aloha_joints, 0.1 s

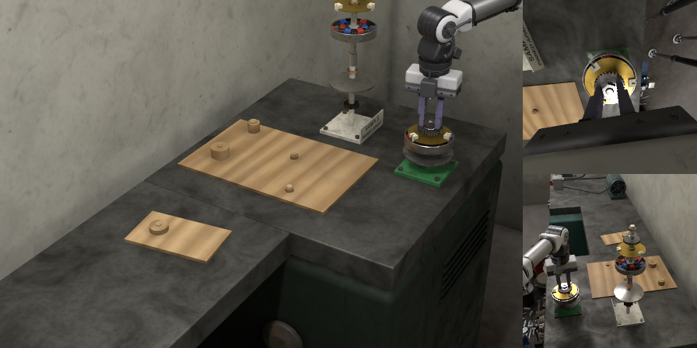R joints 95 111 -79 134 -67 84 147, 540 -128 985, -1 0 -100, -96 29 1, 24. Torso joints 622. Base. Camera 604 1522 1856, 16 -84 -52, -99 -17 -3
[1.654, 1.931, -1.370, 2.346, -1.173, 1.464, 2.569, 0.22, 0.622, 0.000, 0.000, 0.000]

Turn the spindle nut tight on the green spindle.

[1.654, 1.929, -1.370, 2.346, -1.174, 1.466, 2.561, 0.33, 0.622, 0.000, 0.000, 0.000]
